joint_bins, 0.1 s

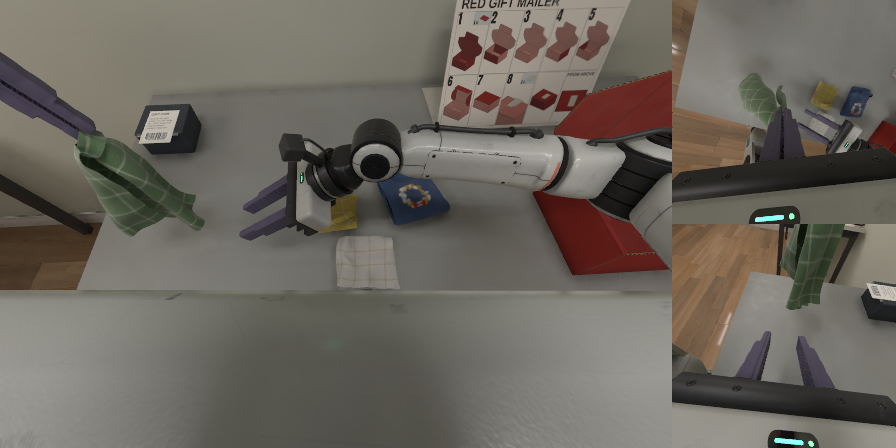R joints 67 23 -88 106 80 -38 -16, 364 151 147, -4 78 -63, 100 5 -1, 43. L joints 87 75 -61 108 110 -102 -103, 398 319 329, 6 -30 -95, 60 -75 27, 2. Torso joints 396. Base. Head 0 62. Camera 134 0 565, 47 0 -88, 0 -100 0

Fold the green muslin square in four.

125 128 129 127 129 132 124 92 133 126 121 125 130 127 117 3 128 128 128 128 128 128
